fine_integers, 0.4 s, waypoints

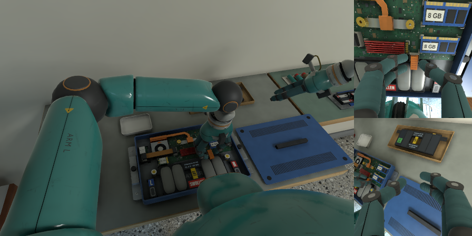R 441 -317 143, 42 49 -76, 46 -84 -28, 25, tips 0 -21 145, 12 21 146, -12 21 146. L 351 -66 43, 0 1 -100, -1 -100 -1, 20, tips 0 20 146, 12 -17 146, -12 -18 146. Base. Camera 49 127 592, 63 -17 -76, -24 -97 2
44120,-31704,14281,-25545,-5278,-7592,2488,0,-2127,14542,1152,2073,14639,-1152,2069,14620,35092,-6564,4317,-31344,147,-73,2020,0,1967,14569,1151,-1729,14629,-1152,-1798,14640,0,0,0

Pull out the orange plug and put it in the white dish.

44119,-31697,14308,-25545,-5280,-7598,2487,0,-2120,14535,1151,2042,14632,-1151,2070,14613,35095,-6575,4144,-31349,143,-66,832,0,1248,14574,1151,-1234,14656,-1151,-1298,14640,-7,1,0
